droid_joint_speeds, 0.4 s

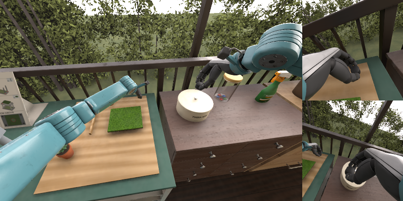R joints 107 60 -87 120 70 -67 82, 506 -194 297, 7 37 -93, 99 -17 0, 23, tips 14 28 124, 24 66 125, 6 66 125. L joints 69 9 -66 52 27 -56 81, 699 75 73, 17 -33 -93, -90 -43 -1, 22, tips 14 -28 124, 25 -65 126, 6 -66 125. Torso joints 337. Base. Head 0 44. Camera 140 -1 557, 72 0 -69, 0 -100 0

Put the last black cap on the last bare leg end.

[-0.11, -0.40, -0.04, -0.32, -0.14, 0.03, 0.04, 0.92, 0.000, 0.000, 0.000, 0.000, 0.000, 0.000, 0.000, 0.000, 0.000, 0.07, 0.60, 0.20, 1.03, 0.51, -0.39, -0.49, 0.92, 0.000, -0.003, -0.001, 0.000, 0.000, 0.000, 0.000, 0.000, 0.000, 0.000, 0.000, 0.000, 0.000, 0.00, 0.00]
